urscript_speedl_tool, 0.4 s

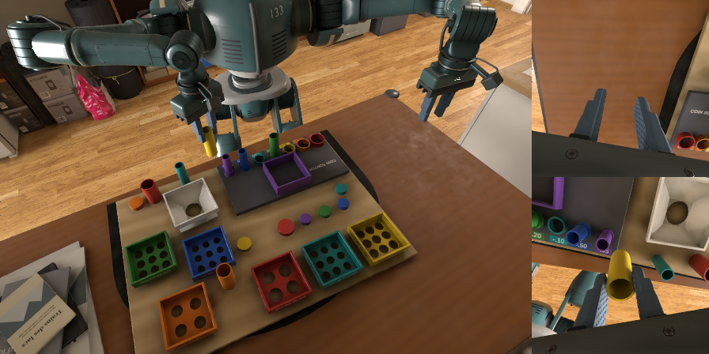R -170 495 551, 0 100 0, -65 0 -76, 28. L 375 487 580, 1 100 0, -95 1 -30, 33. Base. Camera 683, -4 77 63, 100 5 0

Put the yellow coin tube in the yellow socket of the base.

speedl(in_tool([0.112, -0.199, -0.063, 0.00, 0.01, -0.22]), a=5) # right
rq_move(255) # right
speedl(in_tool([0.000, 0.000, 0.000, 0.00, 0.00, 0.00]), a=5) # left
rq_move(179) # left
set_base([0.000, 0.000, 0.000])
